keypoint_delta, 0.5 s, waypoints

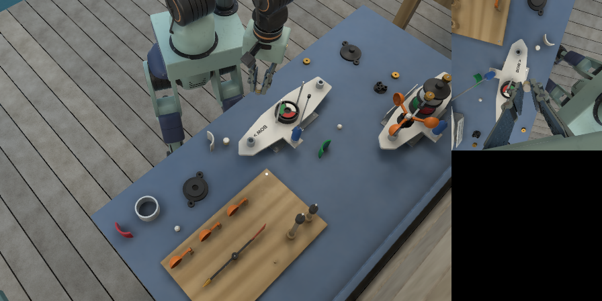R 90 773 605, -2 100 -2, -96 -1 30, 17. Base. Camera 1004, 0 88 47, 100 0 0

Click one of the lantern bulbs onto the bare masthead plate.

R586553527486500507519501497
